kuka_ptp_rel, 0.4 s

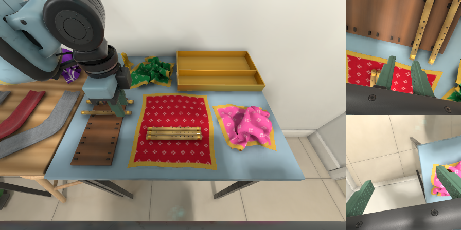R joints 132 83 -58 133 117 -115 57, 337 -364 167, 0 0 -100, 0 100 0, 110. L joints 128 36 -78 113 94 -100 -13, 483 136 67, 0 -1 -100, 100 0 0, 28. Torso joints 217. Base. Head 0 54. Camera 245 0 364, 58 0 -81, 0 -100 0

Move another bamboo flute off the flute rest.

R: PTP_REL {A1 -0.07, A2 0.11, A3 -0.03, A4 -0.01, A5 -0.07, A6 0.06, A7 -0.15}
L: PTP_REL {A1 -2.89, A2 7.66, A3 0.04, A4 -0.67, A5 -3.10, A6 1.47, A7 -8.90}
